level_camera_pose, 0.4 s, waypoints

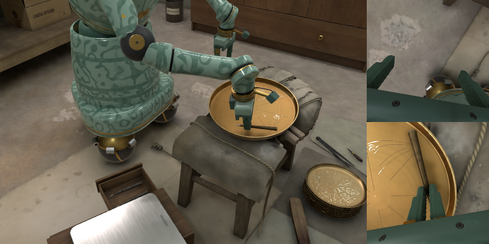R 207 623 789, 22 97 11, -24 16 -96, 8. L 177 642 1264, 0 100 0, -53 0 -85, 110. Camera 991, 0 61 79, 100 0 0
R552656447522597511476516404008 L544661566500600500447500415110

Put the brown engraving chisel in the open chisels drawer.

R538643442521597510485514402000
